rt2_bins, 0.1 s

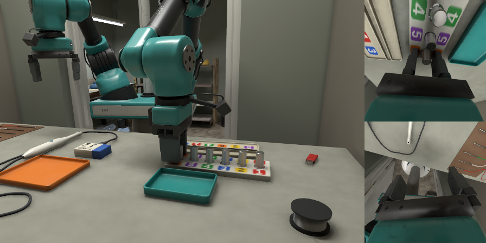R 566 -100 172, 0 0 -100, 31 -95 0, 94. L 750 265 26, 0 0 -100, 99 -16 0, 34. Camera 1236 352 217, -96 -14 -25, -14 99 -2

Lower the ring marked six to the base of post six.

0 128 128 128 128 128 128 0 128 127 137 128 128 128 163
